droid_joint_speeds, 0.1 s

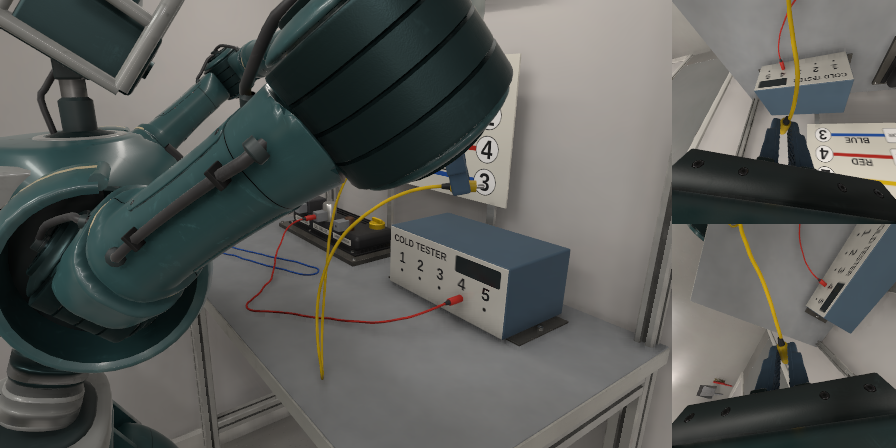R joints 139 50 -105 108 -69 89 -86, 434 -206 311, 35 5 -94, 57 78 25, 12. L joints 127 25 -91 103 -88 81 64, 471 18 323, 59 -15 -79, 28 96 3, 12. Torso joints 355. Base. Camera 88 -644 424, 37 88 -29, 92 -40 -1

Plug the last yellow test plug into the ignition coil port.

[-0.16, -0.47, 0.13, -0.09, 0.07, -0.11, 0.06, 1.00, 0.05, 0.76, 0.03, 0.59, 0.00, 0.13, 0.01, 1.00, -0.001, 0.000, 0.000, 0.00]
